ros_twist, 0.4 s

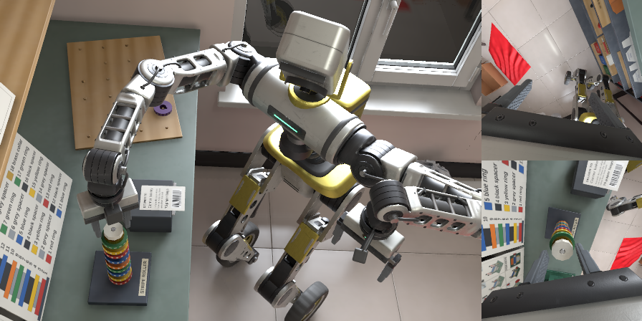R 573 -82 250, 0 0 -100, -93 36 0, 52. L 261 338 285, 0 0 -100, 0 -100 0, 110. Base. Camera 917 488 1323, -50 -37 -78, -69 72 9

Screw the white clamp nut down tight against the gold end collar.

right_twist: {linear: {x: -0.119, y: 0.028, z: 0.109}, angular: {x: 0.00, y: 0.00, z: 0.03}}
right_gripper: {position: 0.080}
left_twist: {linear: {x: 0.000, y: 0.000, z: 0.000}, angular: {x: 0.00, y: 0.00, z: 0.00}}
left_gripper: {position: 0.110}
cmd_vel: {linear: {x: 0.000, y: 0.000}, angular: {z: 0.000}}
